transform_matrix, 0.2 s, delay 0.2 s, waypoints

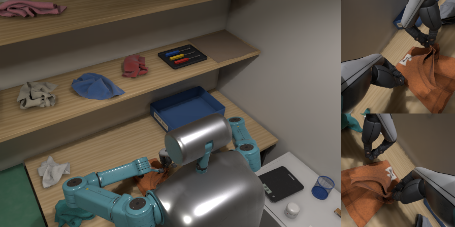R 404 -84 95, 0 0 -100, 96 29 0, 0, tips 15 42 124, 22 52 126, 4 41 122. L 408 52 95, 0 0 -100, -95 30 0, 0, tips 14 -44 125, 21 -51 126, 4 -50 125. Base. Camera -441 483 1311, 63 -43 -65, -54 -84 4
right matrix: -0.288 0.958 0.001 0.404 0.958 0.288 -0.001 -0.084 -0.001 0.001 -1.000 0.095; gripper: 0.000; thumb: 0.015 0.042 0.124; index: 0.022 0.052 0.126; middle: 0.004 0.041 0.122
left matrix: -0.299 -0.954 -0.004 0.408 -0.954 0.299 0.000 0.052 0.001 0.004 -1.000 0.095; gripper: 0.000; thumb: 0.014 -0.044 0.125; index: 0.021 -0.051 0.126; middle: 0.004 -0.050 0.125
base: 0.000 0.000 0.000

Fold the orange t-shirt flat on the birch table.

right matrix: -0.296 0.955 0.004 0.411 0.955 0.296 0.000 -0.084 -0.001 0.004 -1.000 0.102; thumb: 0.020 0.075 0.106; index: 0.018 0.025 0.112; middle: 0.006 0.035 0.118
left matrix: -0.297 -0.955 -0.004 0.416 -0.955 0.297 -0.001 0.052 0.002 0.004 -1.000 0.103; thumb: 0.015 -0.045 0.123; index: 0.021 -0.049 0.125; middle: 0.003 -0.050 0.125
base: 0.000 0.000 -0.001
